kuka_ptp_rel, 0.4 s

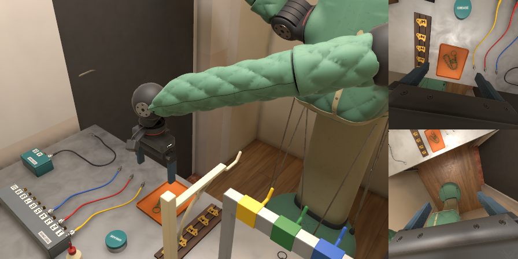R joints 145 51 -105 121 134 -98 68, 507 -197 1432, 0 0 -100, 0 -100 0, 110. L joints 109 9 -120 80 -66 68 -112, 854 -107 1021, 0 0 -100, 12 -99 0, 110. Torso joints 700. Camera 1244 470 1621, -56 -61 -56, -74 67 1

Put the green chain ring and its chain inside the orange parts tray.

END
